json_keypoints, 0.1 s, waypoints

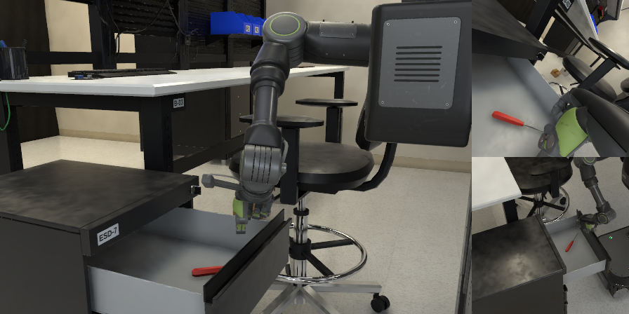R 366 7 629, 17 -4 -98, 36 -93 10, 10, tips 19 33 96, 21 68 97, 6 50 70, -12 46 63, -26 44 58. Camera 17 778 975, 41 -88 -22, -91 -42 -1
{"arm": {"points": [346.3, 12.3, 746.8, 361.0, 21.4, 627.1, 372.0, -6.6, 630.1], "thumb": [19.0, 32.8, 96.5], "index": [20.8, 68.2, 96.8], "middle": [6.3, 50.1, 69.9], "ring": [-12.1, 46.3, 63.3], "little": [-26.2, 43.9, 57.6]}}

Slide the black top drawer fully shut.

{"arm": {"points": [270.2, 9.5, 753.5, 302.3, 10.0, 637.4, 305.0, -9.6, 639.8], "thumb": [19.4, 39.4, 93.6], "index": [21.7, 61.6, 94.5], "middle": [6.3, 49.4, 69.4], "ring": [-12.1, 46.6, 63.7], "little": [-26.1, 43.6, 57.5]}}
